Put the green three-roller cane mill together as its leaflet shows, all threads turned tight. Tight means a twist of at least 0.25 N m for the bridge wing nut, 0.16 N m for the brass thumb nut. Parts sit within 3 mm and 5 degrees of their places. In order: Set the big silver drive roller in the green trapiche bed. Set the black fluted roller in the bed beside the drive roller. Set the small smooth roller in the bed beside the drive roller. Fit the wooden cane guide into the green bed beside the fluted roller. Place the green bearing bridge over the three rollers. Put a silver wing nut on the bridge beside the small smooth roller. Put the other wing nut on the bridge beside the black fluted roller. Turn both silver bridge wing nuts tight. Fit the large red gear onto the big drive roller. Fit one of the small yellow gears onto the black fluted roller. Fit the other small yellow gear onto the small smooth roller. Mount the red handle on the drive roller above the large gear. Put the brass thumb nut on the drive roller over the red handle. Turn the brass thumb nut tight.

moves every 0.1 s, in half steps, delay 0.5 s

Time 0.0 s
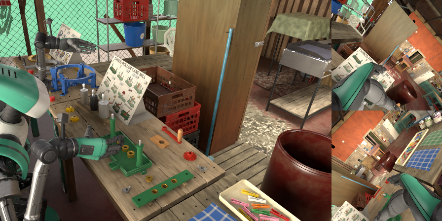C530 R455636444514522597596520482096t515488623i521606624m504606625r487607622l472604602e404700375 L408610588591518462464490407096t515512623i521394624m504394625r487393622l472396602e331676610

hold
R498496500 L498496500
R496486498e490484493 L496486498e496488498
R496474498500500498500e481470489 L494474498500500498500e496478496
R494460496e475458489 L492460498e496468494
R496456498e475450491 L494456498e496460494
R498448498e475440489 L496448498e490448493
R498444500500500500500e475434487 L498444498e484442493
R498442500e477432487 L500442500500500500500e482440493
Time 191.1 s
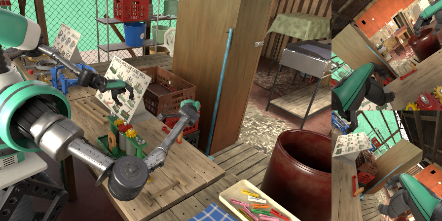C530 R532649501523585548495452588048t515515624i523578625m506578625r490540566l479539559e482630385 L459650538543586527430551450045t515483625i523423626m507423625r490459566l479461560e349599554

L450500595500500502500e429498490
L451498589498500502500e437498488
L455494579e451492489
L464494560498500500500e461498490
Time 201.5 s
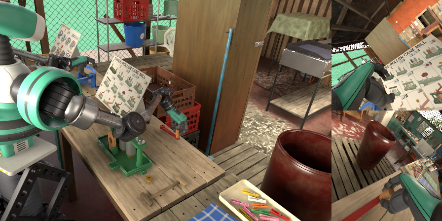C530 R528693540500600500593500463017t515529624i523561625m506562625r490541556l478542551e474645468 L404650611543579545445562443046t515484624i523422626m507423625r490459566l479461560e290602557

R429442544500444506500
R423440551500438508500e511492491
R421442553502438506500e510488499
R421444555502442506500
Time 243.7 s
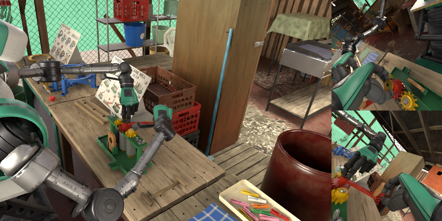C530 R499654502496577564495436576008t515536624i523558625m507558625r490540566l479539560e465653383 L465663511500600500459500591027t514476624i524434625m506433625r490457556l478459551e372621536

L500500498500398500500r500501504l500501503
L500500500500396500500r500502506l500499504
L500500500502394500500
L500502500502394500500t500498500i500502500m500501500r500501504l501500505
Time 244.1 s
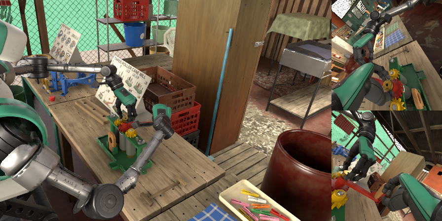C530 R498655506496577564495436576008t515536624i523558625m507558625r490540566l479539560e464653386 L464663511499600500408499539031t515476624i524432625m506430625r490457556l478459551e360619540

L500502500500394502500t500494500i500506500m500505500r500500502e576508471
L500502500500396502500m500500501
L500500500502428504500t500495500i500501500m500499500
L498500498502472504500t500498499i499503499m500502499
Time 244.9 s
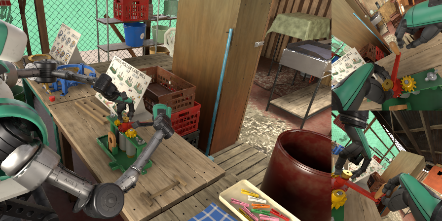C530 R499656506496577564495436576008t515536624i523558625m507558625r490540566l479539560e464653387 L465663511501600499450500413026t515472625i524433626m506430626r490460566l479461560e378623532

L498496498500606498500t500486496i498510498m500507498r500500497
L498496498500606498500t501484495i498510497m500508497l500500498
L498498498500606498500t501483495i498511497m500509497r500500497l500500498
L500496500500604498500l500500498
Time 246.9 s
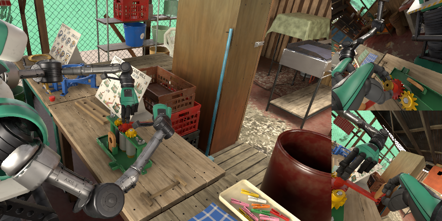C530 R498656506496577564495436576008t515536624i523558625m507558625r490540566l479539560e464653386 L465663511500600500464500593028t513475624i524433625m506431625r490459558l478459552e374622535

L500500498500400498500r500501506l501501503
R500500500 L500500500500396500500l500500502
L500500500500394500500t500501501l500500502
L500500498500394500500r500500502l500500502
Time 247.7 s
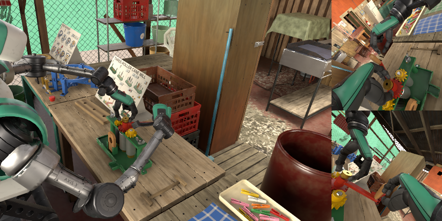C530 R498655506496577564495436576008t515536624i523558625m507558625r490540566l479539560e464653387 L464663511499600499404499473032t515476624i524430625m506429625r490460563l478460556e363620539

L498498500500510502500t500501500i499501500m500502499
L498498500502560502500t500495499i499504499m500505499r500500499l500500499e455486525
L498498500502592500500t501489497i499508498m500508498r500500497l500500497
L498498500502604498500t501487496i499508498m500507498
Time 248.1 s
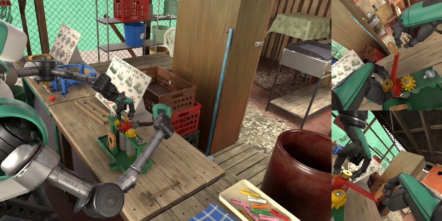C530 R499656506496577564495436576008t515536624i523558625m507558625r490540566l479539560e464653387 L465663511501600500451500413027t515473624i524432625m506430626r490460566l479461560e377622533

L498498500500606498500t501487496i499508498m500507498r500500497
L498498498500608498500t500485496i499509498m500507498r500500497l501499498e445490517
L500498498500606498500t500484495i499510497m500508497l501499498
L500498498500604498500r500500497l501499498
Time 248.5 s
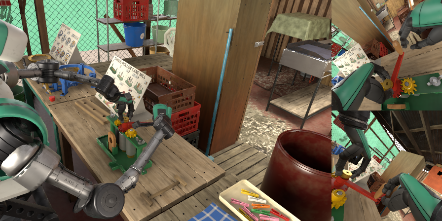C530 R498655506496577564495436576008t515536624i523558625m507558625r490540566l479539560e464653387 L465663511500600500433500425025t515472624i523432625m506431625r490459566l479461559e371620536

L500498498500602498500r500500497l500500498
L500498498500600498500i499509498l500500498
L500498498498600498500r500499497l500500498
L502498498498604498500
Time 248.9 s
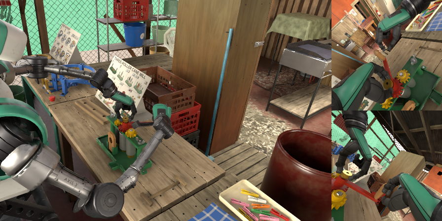C530 R498656507496577564495436576008t515536624i523558625m507558625r490540566l479539560e464653387 L464663511499600501400499491022t516470624i523433625m506432625r490460562l479460556e360619540

L502500496500606498500l500499498
L500500494500606498500r499499498e594486462
L500500494500590500500
L500500494500554500500
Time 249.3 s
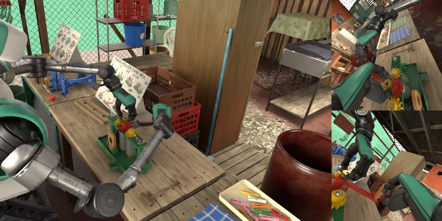C530 R498656507496577564495436576008t515536624i523558625m507558625r490540566l479539560e464653387 L464663511499600501419499558022t516470624i524434625m506433624r490460559l479460553e365621539

hold
Lt498482494i499506498m500505498r500499499
hold
hold
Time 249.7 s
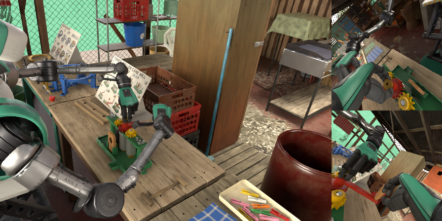C530 R498656507496577564495436577008t515536624i523558625m507558625r490540566l479539560e464653387 L465663511501600500479500598022t516471624i524435625m506434624r490458557l479459551e382619531

Lt500489497i499504499m500503499
L500500496502494502500t500498500i500501500m500501500
L500498496502460502500t501501500i500499500m500499500
L498498498500420502500t501501500i500498500m500498500
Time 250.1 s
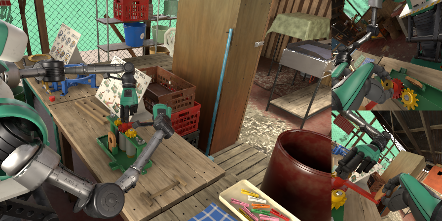C530 R498656507496577564495436576008t515536624i523558625m507558625r490540566l479539560e464653387 L465663511501600499494501600022t516472624i524435625m506435624r490458556l478459551e384619530

L496500500500398500500t501500500i500497500m500497500
L496498500500394500500t501500500i500497500e408496538
L498498500500394500500
L500498500500396500500r500501501
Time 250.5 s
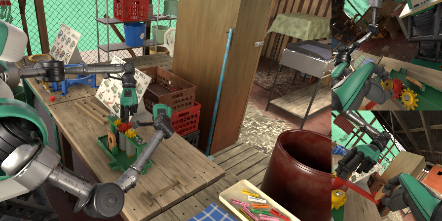C530 R498656507496577564495436576008t515536624i523558625m507558625r490540566l479539560e464653387 L465663511500600500490500599024t515474624i524435625m506434624r490457556l478459551e382619531

L500500498500400498500t500501500i500499500l500501501
L500500498500400498500r500501502e478506503
L500498498500398498500r500500501
L500500500500396500500r500500501l500500501
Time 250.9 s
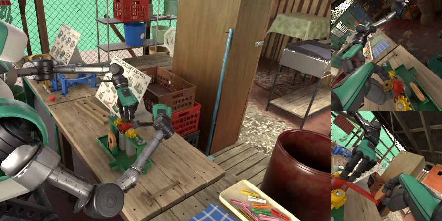C530 R498655506496577564495436576008t515536624i523558625m507558625r490540566l479539560e464654387 L464663511499600501422499563029t516475624i524432625m506431624r490457556l478459551e365619539

L500500500500394500500r500500501
L500500500500392502500t499499500i500500501m500499501r500501508l501501507
L500500500502392502500t499495500i500503501r500501508
L500500500502396502500i500504500l501501506
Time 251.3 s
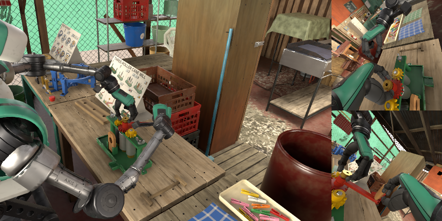C530 R498655506496577564495436576008t515536624i523558625m507558625r490540566l479539560e464653387 L464663511499600500400499505030t516476624i524431625m506431624r490459557l478460552e360620540

L500500500502428502500i500501500
L498498500502472502500t500499500i500503500m500502500
L498498500502526502500t501490497i499507498m500506498r500500499l500500499e481490513
L498498500502572500500t501484495i499511497m500509497r500500497l500500497
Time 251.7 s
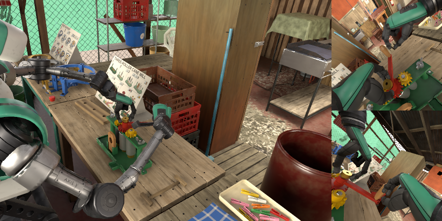C530 R498656506496577564495436576008t515536624i523558625m507558625r490540566l479539560e464653387 L465663511500600499430499429030t515475624i524431626m506430625r490460564l479461557e371622536

L498498500502598498500t501487496i499509497m500507497l501500497
L498496500502606498500t500485495i499510497m500507497r500500497e422486531
L498496498500606498500t500482494i498511497m500508497r500500497l501499497
L500496498500606498500t500479493i498513497m500509497
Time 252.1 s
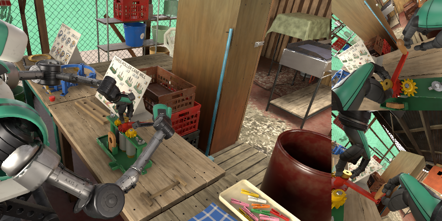C530 R499656506496577564495436576008t515536624i523558625m507558625r490540566l479539560e464653387 L465663511500600500453500412026t515472624i524432626m506430626r490460566l479461560e377623533

L500496498500606498500t500476491i498514496m500511496r500500497
L500494500500604496500t501474489i498516495m500513495r500500497l500500498
L500496500498602496500l500500498
L502496500500604498500r500499497l500500498
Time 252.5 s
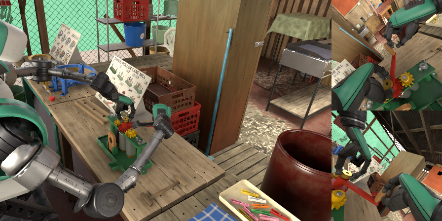C530 R498655507496577564495436576008t515536624i523558625m507558625r490540566l479539560e464653387 L464664511499600501405499468022t517470624i524433625m506432625r490460562l479461556e363621539

L502496498500606498500t499474490l500499498
L502496498500606498500
L500498498500606498500
Rm500501500 L500498496500606500500t496477491i498511496m500509496r499499499e598482458
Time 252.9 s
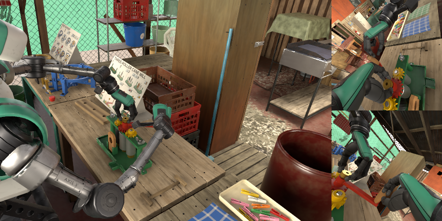C530 R498655507496577564495436576008t515536624i523558625m506558625r490540566l479539560e464653386 L464664511499600501405499532021t517469624i524434626m506432625r490460559l479460554e361621540

L502498498500578500500t496490497i499503499m500504499r500499500
L506498500500538500500t498502500i501496501m500499500r500500501
L506498500502488500500t497504501i501494502r500501500
Rm499501500 L506498500502448502500t496504500i501494501m500497500
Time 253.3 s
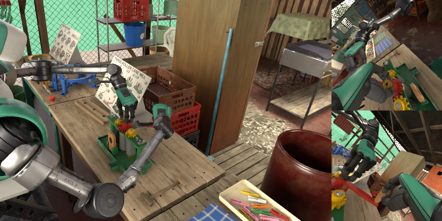C530 R498655506496577564495436576007t515536624i523558625m506558625r490540566l479539560e464653386 L464663511500600500451500587019t522469623i524437625m506434624r490459557l479459551e374622534

L502498500502424502500t496502500i500496500m500497500
L498498500500418502500t497502500i500496500m500496501e424504533
Rm501500500 L498498500500418500500m500498500
L498498500500420500500t493501500i500500501m500499501r500500505l500501504
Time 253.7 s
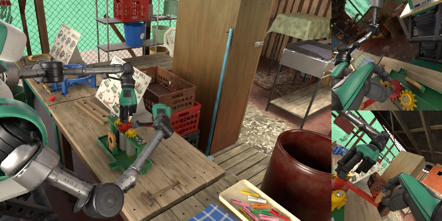C530 R498655506496577564495436576008t515536624i523558625m506558625r490540566l479539560e464653387 L464663511500600499492501600018t525469623i524438624m506434624r490458557l479459551e382620530

L498500498500442500500i500504500m500504500r500501510l500502508
Lt495501500i500505500m500503501
Li500504500m500504501r500500505
Lt500501500m500504500
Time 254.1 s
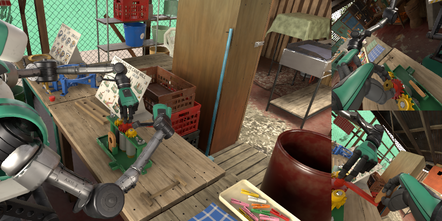C530 R498655506496577564495436576008t515535624i523558625m506559625r490540566l479539560e464653387 L465663511500600500444500583028t521474624i524432625m506430624r490459557l479459551e369621537

L500500502500520500500t500496499i499502499m500502499
L498500502500544500500t501485497i499507498m500506497r500500498l501500498
L500500500500562500500t502474492i498512496m499511495r500500497
L500500500500568498500t502472490i498515495m499514494l501499497
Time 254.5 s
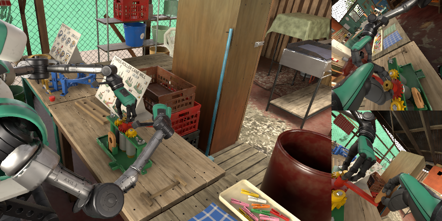C530 R498655506496577564495436576008t515535624i523558625m507559625r490540566l479539560e464653387 L465663510500600500420500560026t515475624i524435625m506432625r490460566l478461559e364621539

L500500498500568498500t500472490i497516495m500515494r500500497e559490480
Rm499500500 L500500498500568500500r500500497l500500498
L500500498500550500500t496473490i498516494m501513495l500500498
L502500498500524500500t495474490i498513495m500512495r500500497l500500498
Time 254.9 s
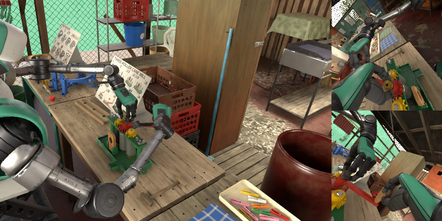C530 R498655506496577564495436576008t515535624i523558625m507559625r490540566l479539560e464653387 L464663511500600500433500574022t516472624i524437625m506433625r490460565l479461558e369622537

Lt493476491i499511496m500510496l500499498
Rm501500500 Lt492479492i498508497m500509496r500499497l500499498
Lt491481493i499507497m500508497l500499498
Lt490483494i499506498r500499498l500499498
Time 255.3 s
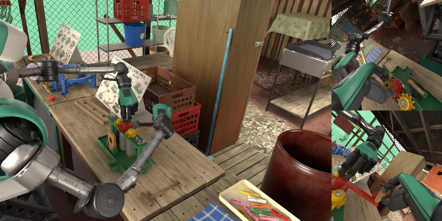C530 R498655506496577564495436576008t515535624i523558625m506559625r490540566l479539560e464653387 L464663511500600500475500597018t521471624i523439625m506436624r490460562l479460555e379620532

Lt494485496i499506498m500507498
Rm500500501 Lt496493498i499503499m500503499l501500500
Lt501500500i499500500m501500500r500500501l500501501
Lt500501500i500499500m500499500
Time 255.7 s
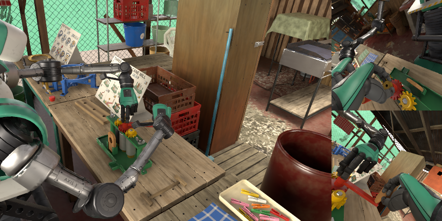C530 R498655506496577564495436576008t515535624i523558625m507558625r490540566l479539560e464653387 L464663511500600500480500598018t521471624i524440625m506436624r490459558l479459552e380620532

Lt500501500i500498500m500498500
Lt499501500i500497500m500497500
Lt499503500i500496500m500496500
L500500500t495507500i500491500m500494500r500500502l500500502
Rm500500499 Lt493507500l501502503
Lt494504500i500494500r500501506l501501505
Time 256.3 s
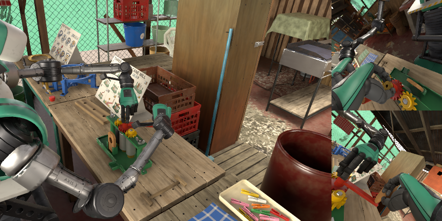C530 R498655506496577564495436576008t515535624i523558625m507558626r490540566l479539560e464653387 L464663511500600500480500598022t522473624i523438625m506434625r491459558l478460552e380620532

Lt497501500
R501496488 L500486500t499499500
R504490472t500498500i500502500m500502500 L500468500t500501500i500497500m500498500r499500502l500500502
R513484453500506500500t500492500i500508500m500508500 L498452500502488496500t500506500i500492500m500492500r499500502l500500502
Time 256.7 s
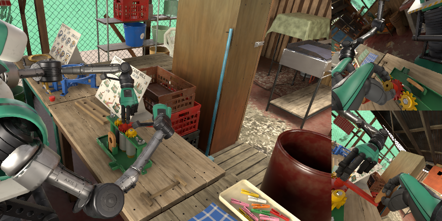C530 R498655506496577564495436576008t515535624i523558625m507558625r490540566l479539560e464653387 L465663511500600500480500598037t517480624i523429625m506428625r491459560l479461555e380620532

R524482438498516500500t500487500i500513500m500513500 L494450500503472488500t500507500
R538482430496524500500t500483500i500517500m500517500 L490460507505456480500
R550480425496532500500t500484500i500515500m500515500 L485472513507444476500
R554482429496530500500 L481482519504438472500e396502530
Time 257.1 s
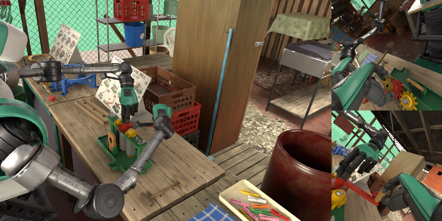C530 R499655504496577564495436576008t515535624i523558625m507559625r490540566l479539560e465654384 L465660511500600500480500598038t515480624i523427625m506427625r490460565l479461558e380619532

R552482433498526500500 L479488523500438470500e391498525
R543484445498516500500 L476494530496440470500
R530490460 L472496534494440468500
R517492479 L468494540492440468500
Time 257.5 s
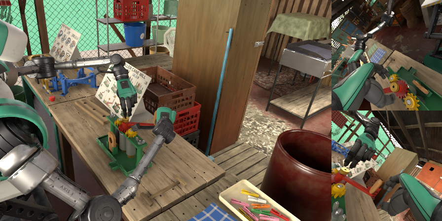C530 R508651488508578562510437577046t515517624i523577625m507578625r490540566l479539560e465652371 L463652513514599506448502586052t515487624i523420625m506419625r490460566l479461559e367619538

L465498546488440469500
L463500552484442467500
R500500500 L459502559482442467500
L456502567480442467500
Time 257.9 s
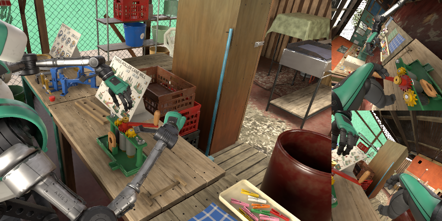C530 R515648477513579560518438577052t515513624i523580625m507580625r490540566l479539560e464649362 L459650520532594514419519555052t515487624i523420625m506419625r490460566l479461559e345618542

L452502573478444469500
L452502575478450471500
L454500575480456473500
L464500562485468479500
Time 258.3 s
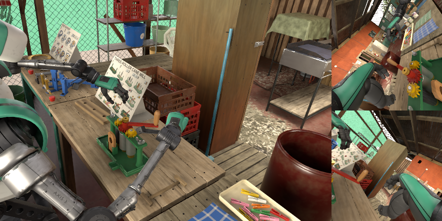C530 R516648477513579560517438577052t515513624i523580625m507580625r490540566l479539560e465649361 L452650531546587519411543515052t515487624i523420625m506419625r490460566l479461559e327618541

L475500544489480487500
L485500525496490494500
hold
L500498502500498500500
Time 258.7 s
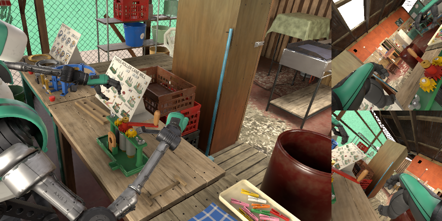C530 R516648477513579560517438577052t515513624i523580625m507580625r490540566l479539560e465649361 L443650547555580522423559478052t515487624i523420625m506419625r490460566l479461559e314617536

hold
hold
hold
hold
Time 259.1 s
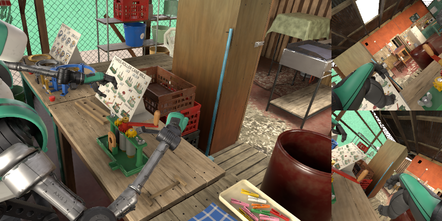C530 R516648477513579560517438577052t515513624i523580625m507580625r490540566l479539560e465649361 L441650551557579523427562471052t515487624i523420625m506419625r490460566l479461559e310615535

hold
R500500500
R500500502
hold
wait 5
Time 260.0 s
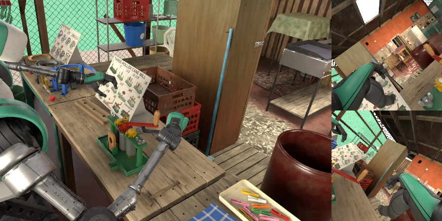C530 R516648477513579560517438577052t515513624i523580625m507580625r490540566l479539560e465649362 L441650551557579523427562471052t515487624i523420625m506419625r490460566l479461559e311616535

hold
hold
hold
hold
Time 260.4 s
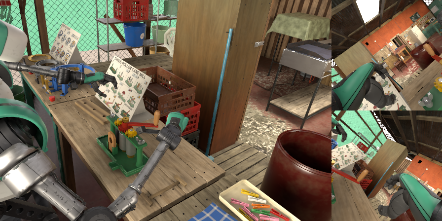C530 R516648477513579560517438577052t515513624i523580625m507580625r490540566l479539560e465649362 L441650551557579523427562471052t515487624i523420625m506419625r490460566l479461559e311616535

hold
hold
hold
hold
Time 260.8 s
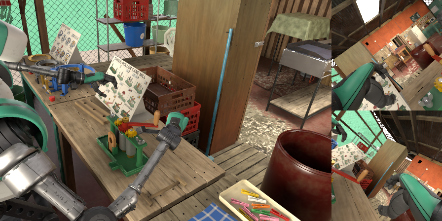C530 R516648477513579560517438577052t515513624i523580625m507580625r490540566l479539560e465649362 L441650551557579523427561471052t515487624i523420625m506419625r490460566l479461559e311616535

done
